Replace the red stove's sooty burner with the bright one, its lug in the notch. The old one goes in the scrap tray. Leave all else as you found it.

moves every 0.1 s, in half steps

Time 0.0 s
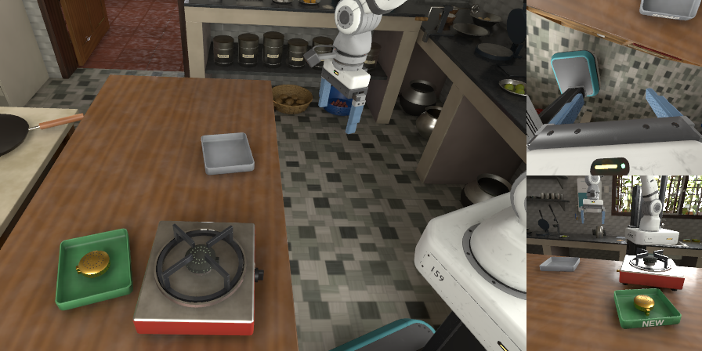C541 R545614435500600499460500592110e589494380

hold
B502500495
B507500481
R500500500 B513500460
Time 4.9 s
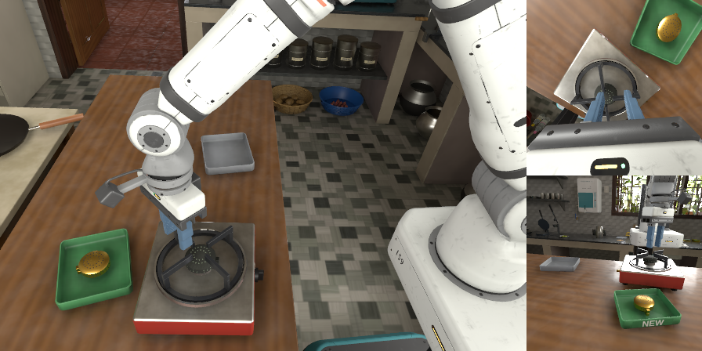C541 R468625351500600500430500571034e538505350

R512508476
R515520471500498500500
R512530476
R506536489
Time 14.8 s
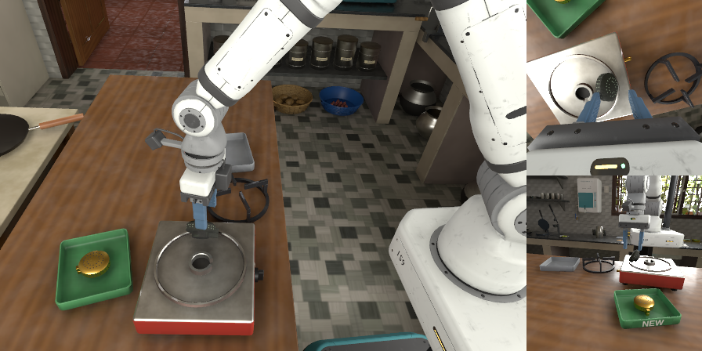C541 R477629373498600498523503597043e539504360

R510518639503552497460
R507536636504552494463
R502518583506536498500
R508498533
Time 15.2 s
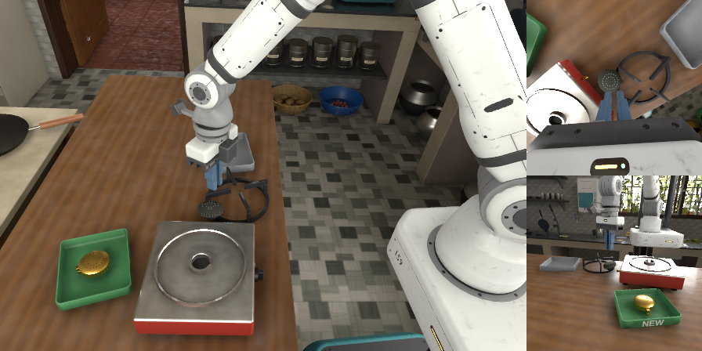C541 R479633395499600499550501586004e539508372

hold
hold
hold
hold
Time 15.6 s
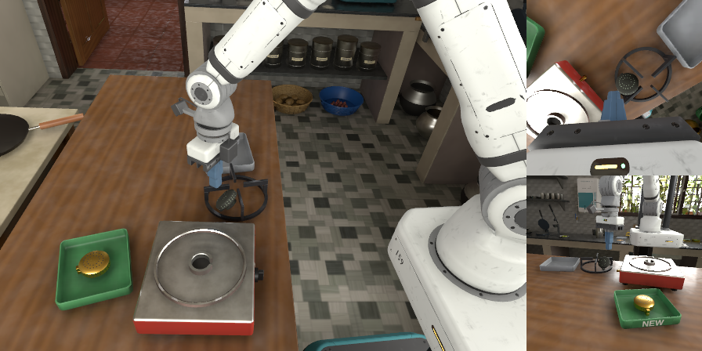C541 R479633395500600500550500586000e539508372

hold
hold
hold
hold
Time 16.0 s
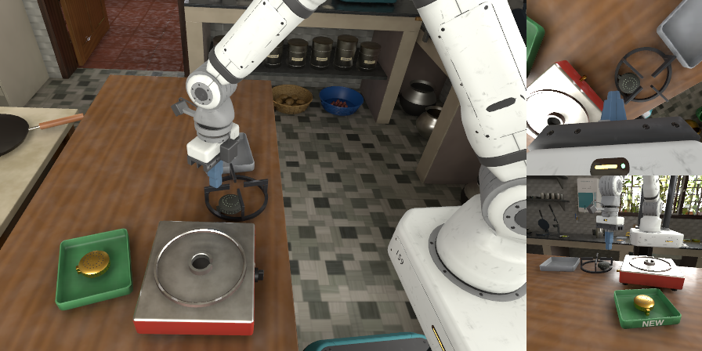C541 R479633395500600500550500586000e539508372

R504500516500490500524
R507500534500476500500
R510504550500458500500
R511510551499444498500
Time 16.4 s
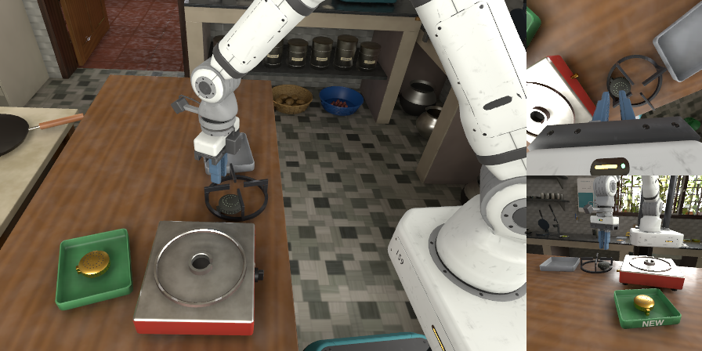C541 R480634402500600500532500595021e539508375

R510524548499436498500
R507538540500436500500
R506548528502438499500
R504550516502444499500
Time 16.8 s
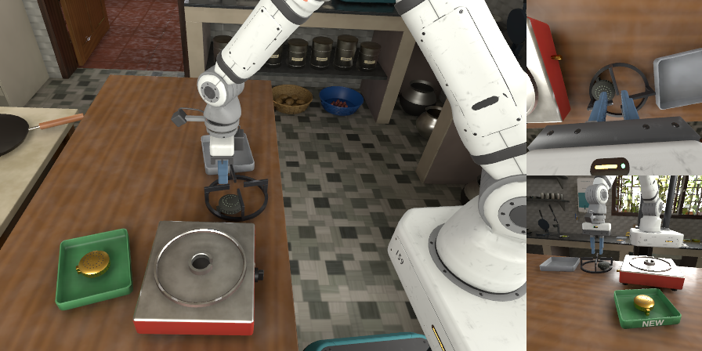C541 R482642409500600500488500599024e537513381

R500546506500462500500
R500542504500482500500
R501534502
R502530499
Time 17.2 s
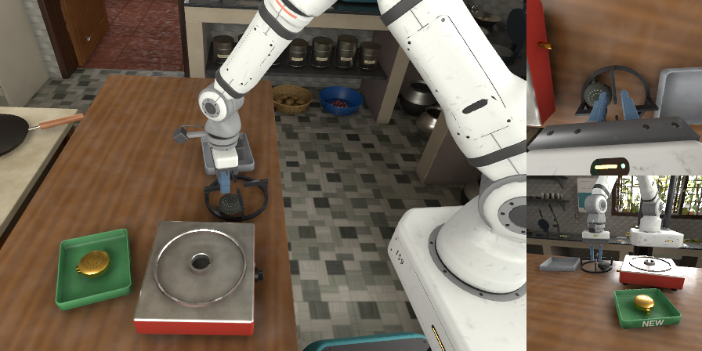C541 R482650410500600500476500597024e533518383

hold
R500506500
hold
R500500500
hold
R500500500500500500476
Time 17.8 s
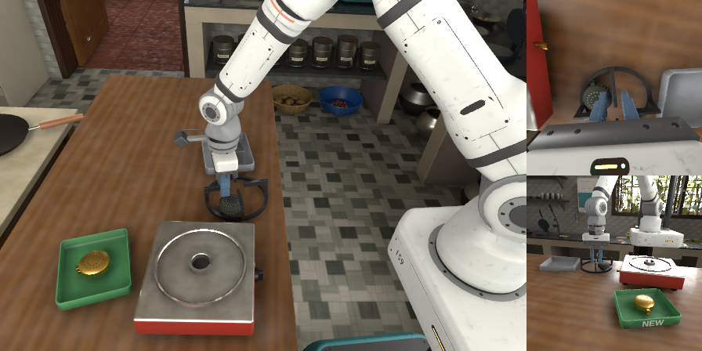C541 R482651410500600500476500597024e532519384

hold
hold
hold
hold
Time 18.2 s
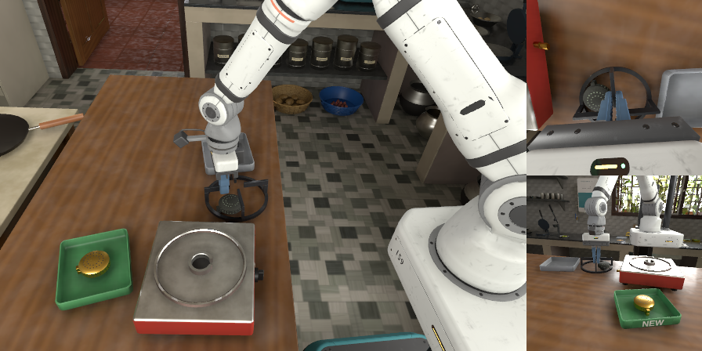C541 R482651410500600500476500597006e532519384

hold
R499494498
R498482494
R498462494
R499440496
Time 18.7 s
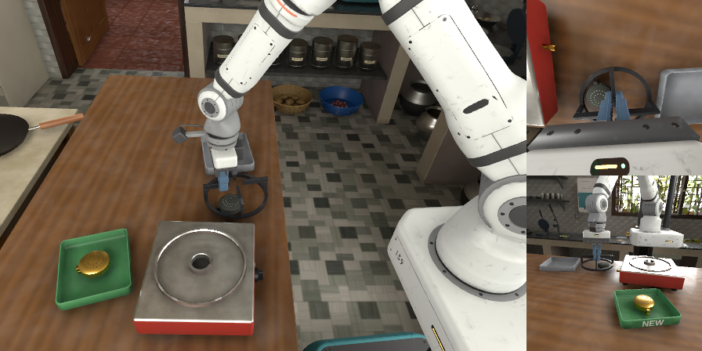C541 R481647409500600500476500597006e533517383

R478436498
R440452499
R406476500
R393492500
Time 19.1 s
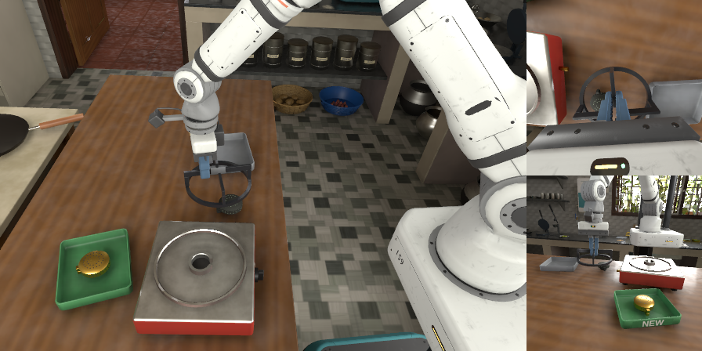C541 R468639409501600500476500597006e532517380

R392496498
R394498498
R401508499
R410522500
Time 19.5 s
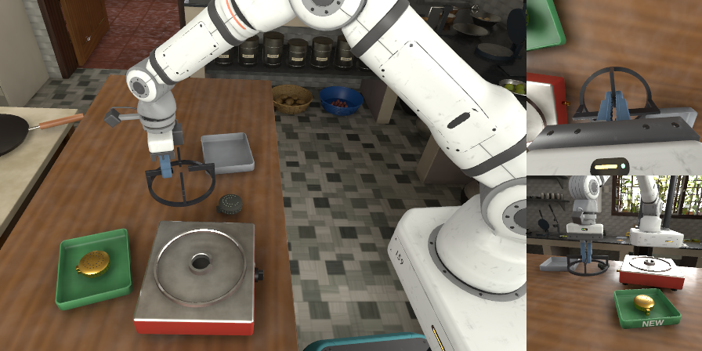C541 R447640408501600500476501597006e521529380

R436530501
R468532499
R491524499
R500510500
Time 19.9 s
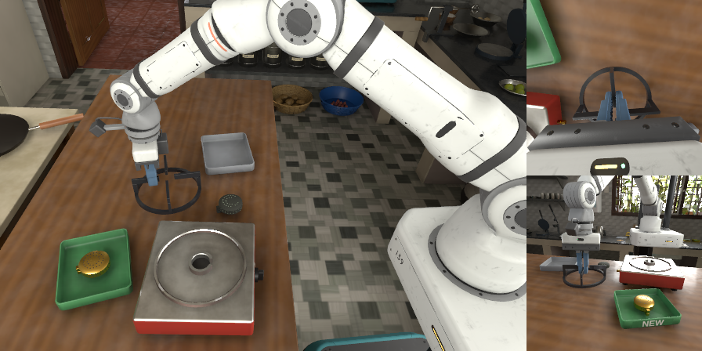C541 R441646408500600500476500597006e515538381

hold
hold
R503498501
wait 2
R502512499
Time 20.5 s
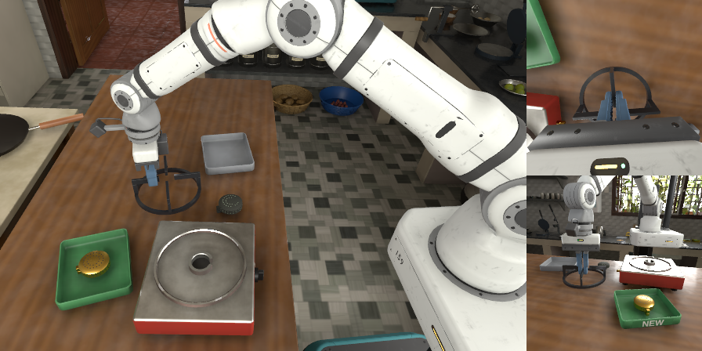C541 R441646408500600500476500597006e515539381

R502524499
R502528499
R500518500
R500508500
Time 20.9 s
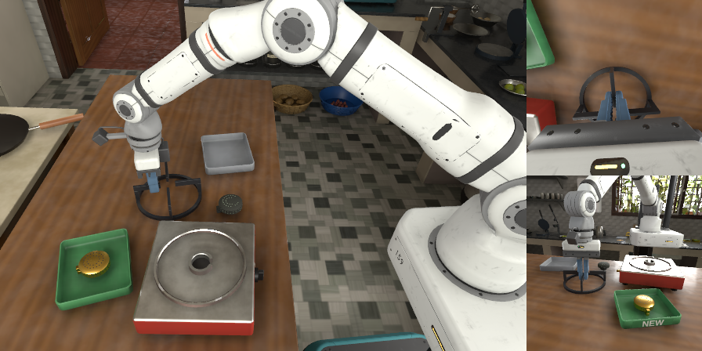C541 R441651408500600500476500597006e514541381

hold
hold
R500500500500500500540
R500500500500500500540
R500498500500500500540
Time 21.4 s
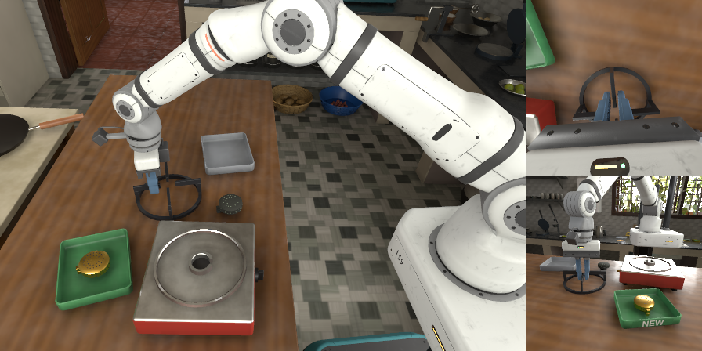C541 R441651408500600499476501597017e513542381

R502494499500500500540
R504478499501500502540
R510462498501502502540
R541454495500510500532
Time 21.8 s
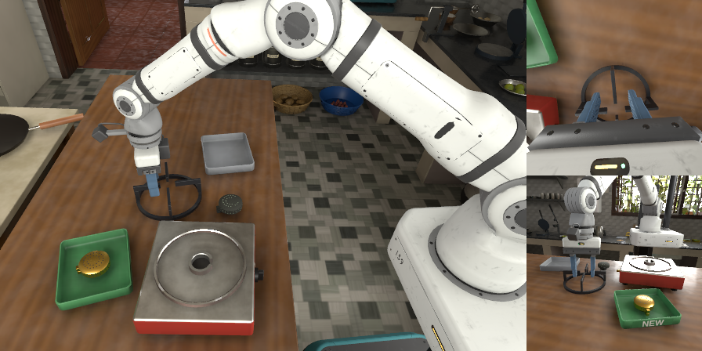C541 R441648408499600500476500597053e515538381

R576462490500518500500
R602474487500526500500
R611486483500532500500
R615498482499536498500
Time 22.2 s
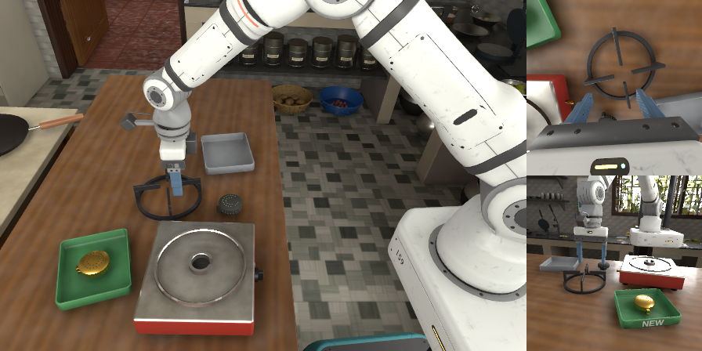C541 R459642406499600500493500600076e525523379

R614502484499536498500
R608508486500532500500
R596516487500528500500
R569524489499518498500
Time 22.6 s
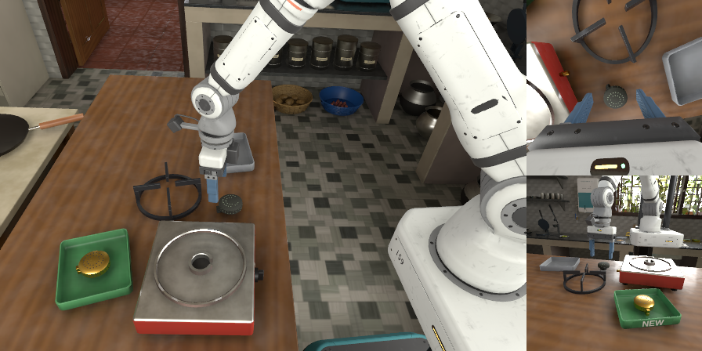C541 R481644403499600500516500599076e535513378

R538528494499510498500
R515518499
R506508500
R502500499
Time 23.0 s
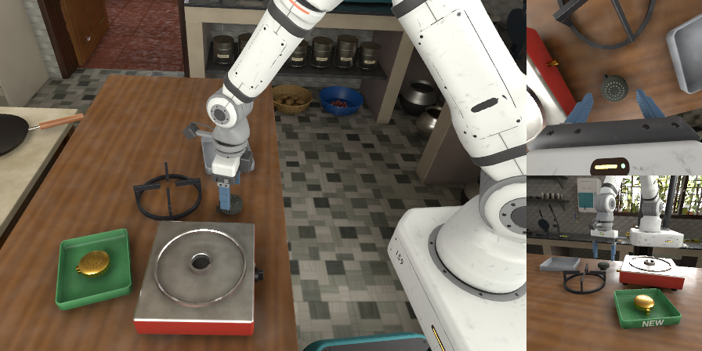C541 R486648402500600500520500598076e535513379

hold
hold
R498514501500498500500
R499530503
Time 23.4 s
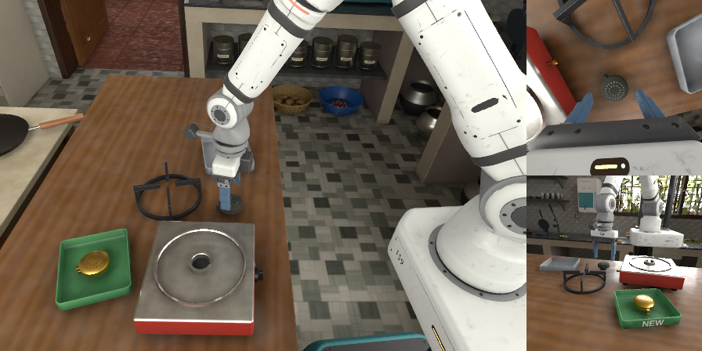C541 R486648402500600500520500598076e535514379

R499542503
R498542501
R500536500
R500526500
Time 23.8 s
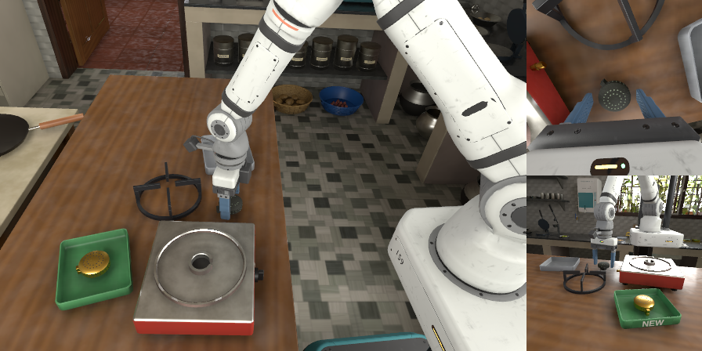C541 R486657402500600500519500598076e530519382

hold
hold
R500500500
hold
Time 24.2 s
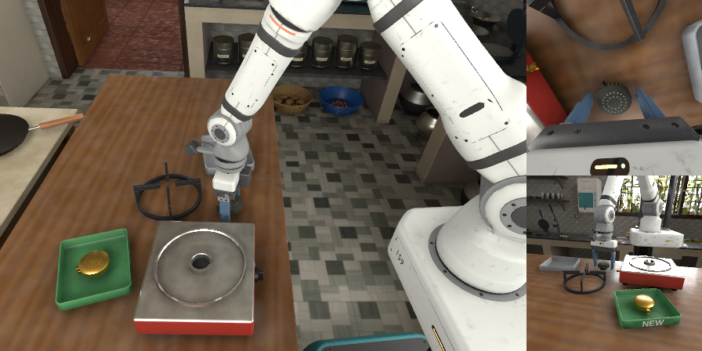C541 R486658403500600500519500598076e530520382

hold
R500498500500500500460
R500498500500500500460
R500500500500500500460
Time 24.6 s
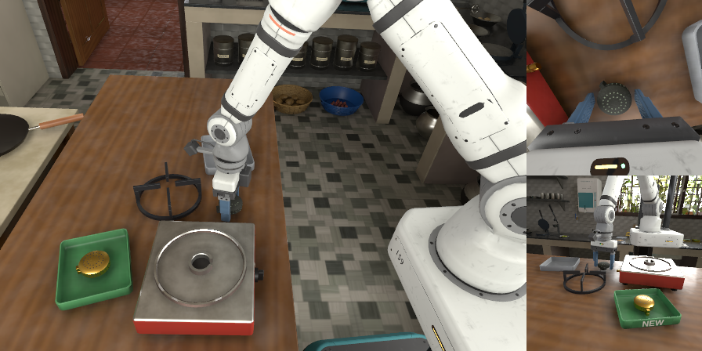C541 R486658403500600500519500598066e530520382

R500500500500500500460
R500500500500500500460
R500500500500500500490
R500490500500500500490
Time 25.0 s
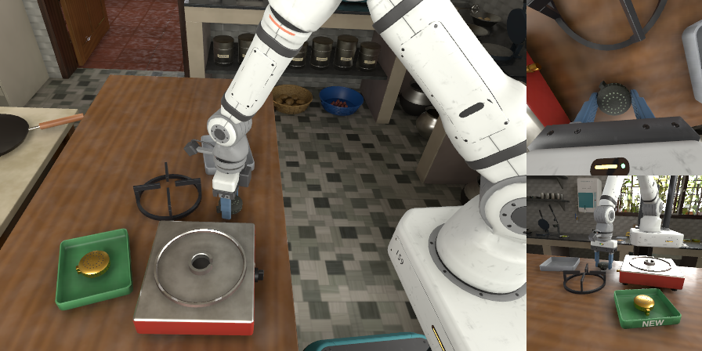C541 R486658403500600500519500598055e529520382

R500474500500500500490
R500452511500508500500
R498432529500520500500
R496432557500540500500
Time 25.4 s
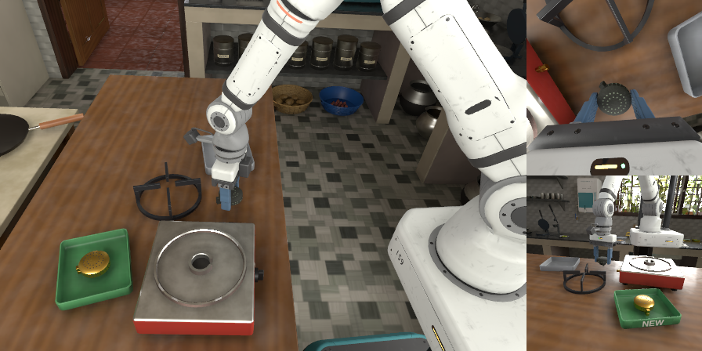C541 R486650405500600500525500597055e534515381

R495450581500560500500
R493474599500572500500
R491490606502576499500
R490496609502576499500
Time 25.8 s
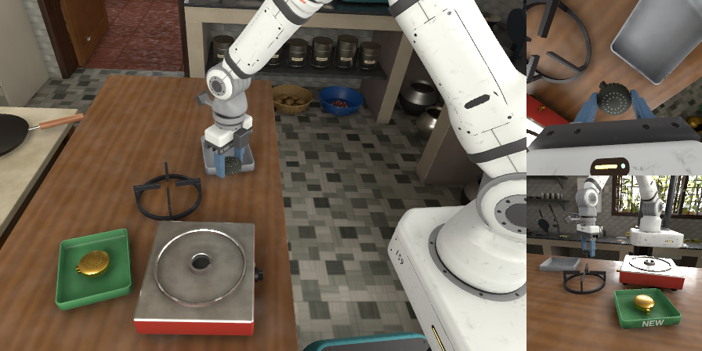C541 R484643423500600500566500576055e537516389

R492500608503576501500
R491502606501572502500
R492506604501568502500
R494512586502554499500
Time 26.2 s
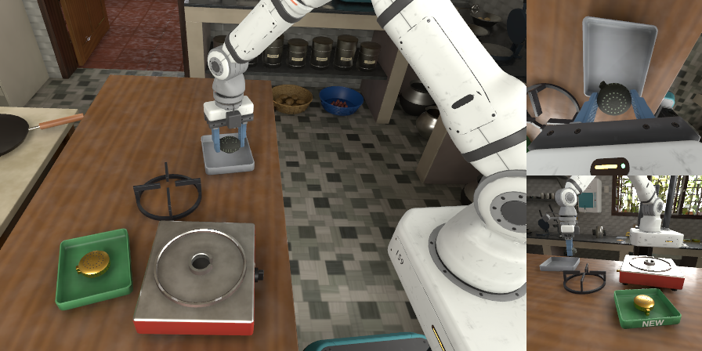C541 R482644444500600500594500534055e537525400

R497518559502532499500
R499516530
R499510513501502502500
hold
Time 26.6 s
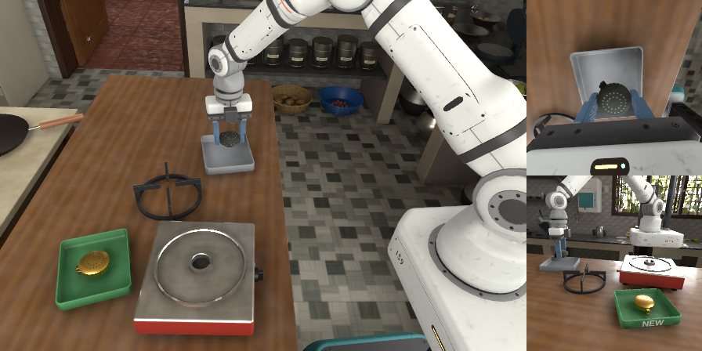C541 R481647453500600500598499520055e536530405

hold
R501498497
R499500498
R497512499
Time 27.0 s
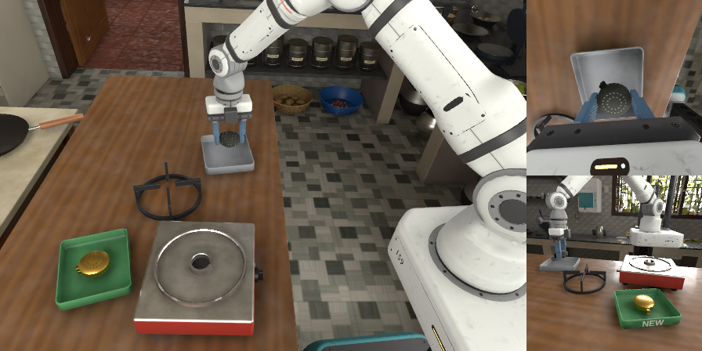C541 R481647453500600500598500520055e536530405

R493528498
R491540499
R491542499
R494534500
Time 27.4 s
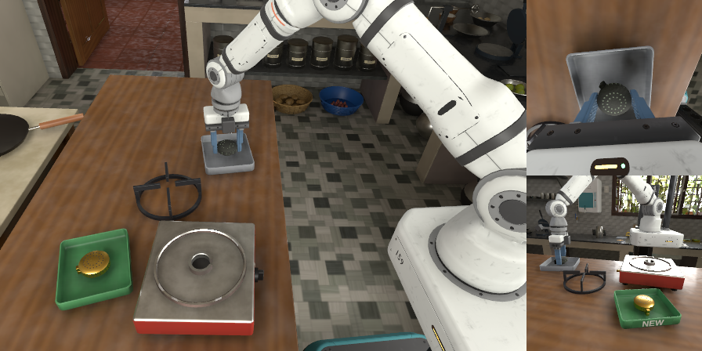C541 R480655453500600500598500520055e533535406

R498520501
R500508500
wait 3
R500502500
hold
R500498500
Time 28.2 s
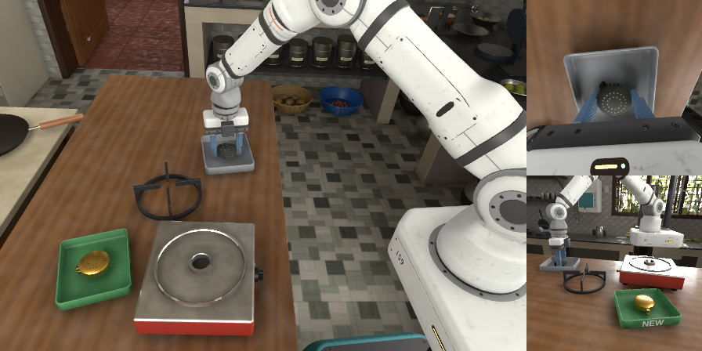C541 R479657453500600500598500520055e532537407

hold
hold
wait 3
R500500500500500500521
hold
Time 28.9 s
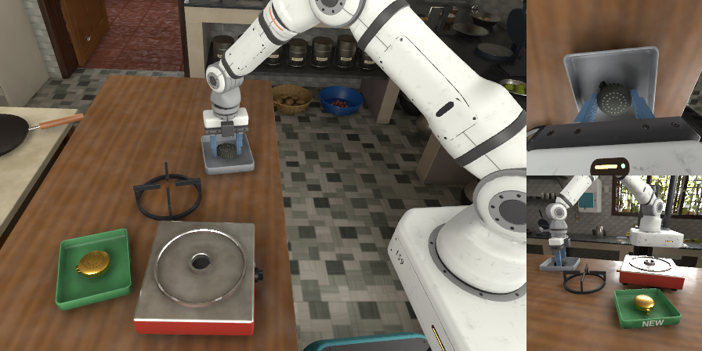C541 R479657453500600500598500520055e532537407

hold
hold
hold
hold
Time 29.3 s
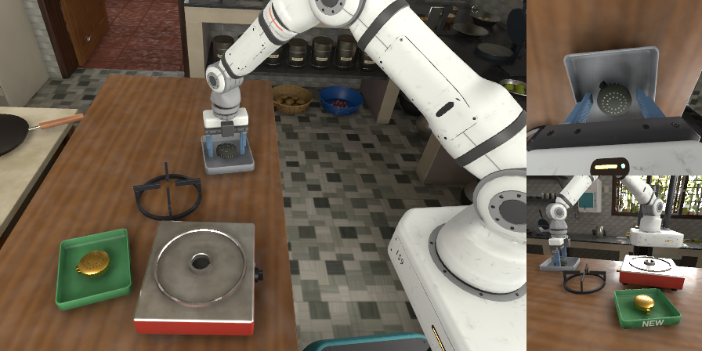C541 R479657453500600500598500520076e532537407

R502498499
R502482499
R500462500
R494434490500504500500
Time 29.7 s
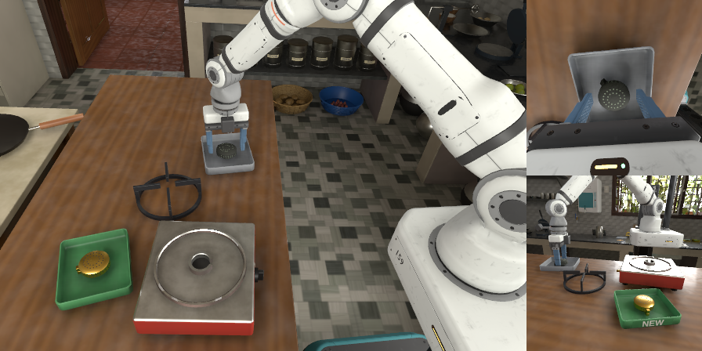C541 R479653453500600500598500520076e533535406

R484416474500508500500
R467418448500516500500
R454442425500526500500
R445470406500532500500
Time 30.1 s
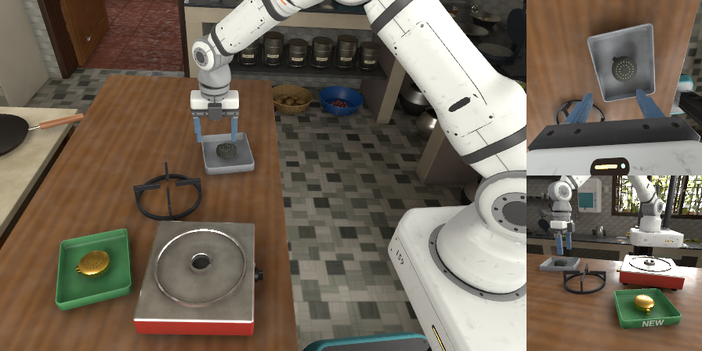C541 R472638441500600501600500507076e534526398

R441488401500536500500
R440498399500536500500
R438500399498536501500
R437500398498536501500
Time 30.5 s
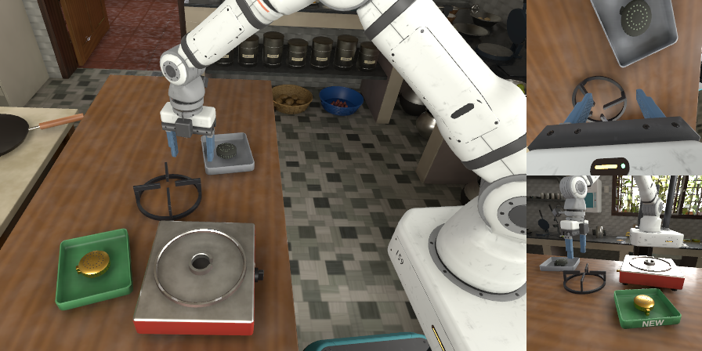C541 R460638421501600500598499482076e528525387

R437500398501536502500
R440500399501536502500
R440500399501536502500
R440500399498536501500
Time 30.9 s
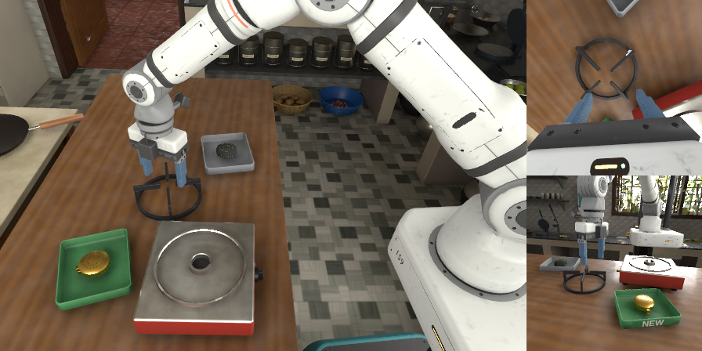C541 R449638400500600501591500458076e522526377

R438500399498536501500
R438500399498538501500
R438500399501538502500
R440500399501536502500
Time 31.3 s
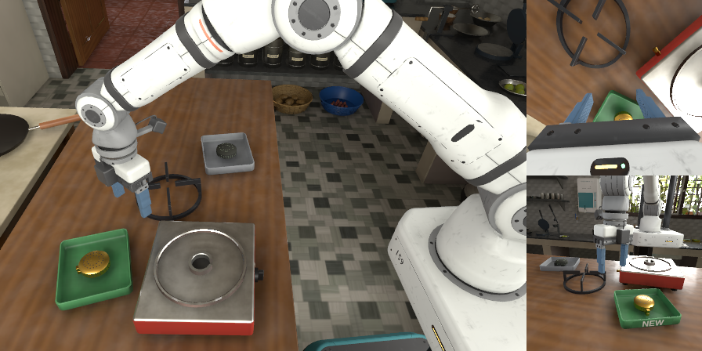C541 R436638380500600501577500436076e515531366

R440504399501534502500
R442514404498530501500
R448528413498522501500
R464538439498514501500
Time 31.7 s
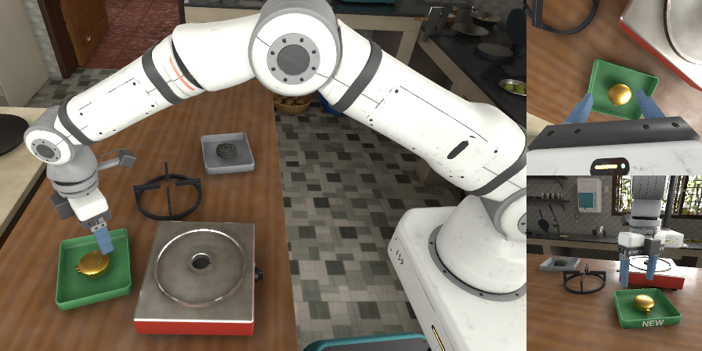C541 R425642361501600500564500423076e509540357

R481538467
R494526490501502502500
hold
hold
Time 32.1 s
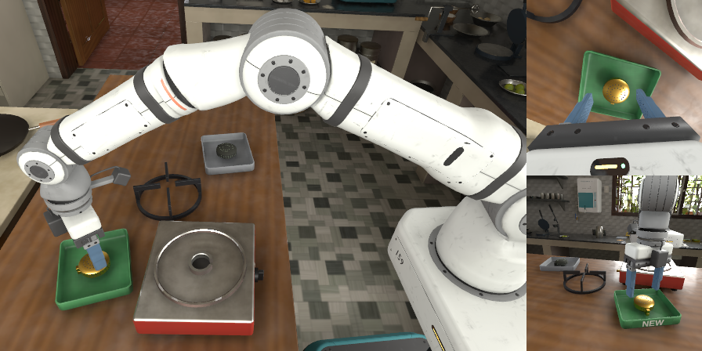C541 R424646358500600500562500422076e506544354

hold
hold
hold
R499514496
R497530493
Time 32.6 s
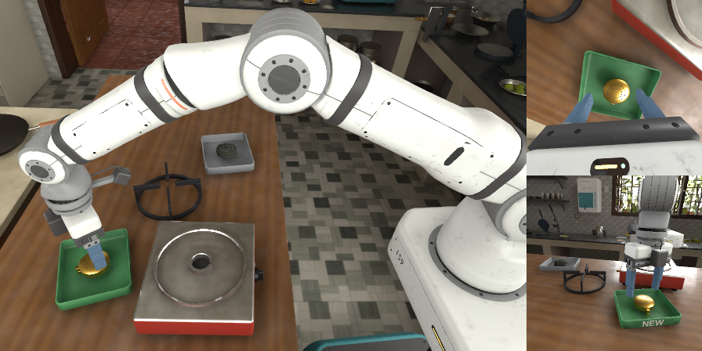C541 R424647358500600500562500422076e506545354

R496546491500498500500
R495546493
R499538496
R499526498
